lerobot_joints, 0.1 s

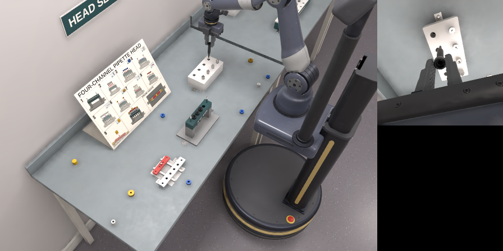R joints 5 33 81 0 66 -95, 530 -40 188, 0 -1 -100, -100 -1 0, 20. Torso joints 549. Base. Camera -124 1115 1262, 34 -51 -79, -83 -56 1
{"j1.pos": 4.7, "j2.pos": 33.2, "j3.pos": 80.7, "j4.pos": -0.5, "j5.pos": 65.8, "j6.pos": -95.4, "grip.pos": 18, "t1.pos": 549.3, "forward.pos": 0.0, "left.pos": 0.0, "turn_left.pos": 0.0}

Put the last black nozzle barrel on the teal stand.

{"j1.pos": -0.2, "j2.pos": 28.1, "j3.pos": 83.3, "j4.pos": -0.4, "j5.pos": 68.5, "j6.pos": -90.5, "grip.pos": 14, "t1.pos": 549.3, "forward.pos": 0.0, "left.pos": 0.0, "turn_left.pos": 0.0}
